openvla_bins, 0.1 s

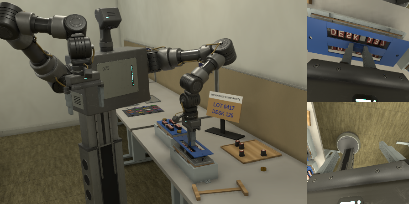R -236 18 1244, 6 96 26, -79 21 -58, 110. L 180 189 1657, 6 96 26, -30 -23 93, 25. Base. Camera 750, -6 -96 -26

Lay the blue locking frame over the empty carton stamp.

128 128 128 128 128 128 255 128 131 129 128 128 128 38 128 128 128
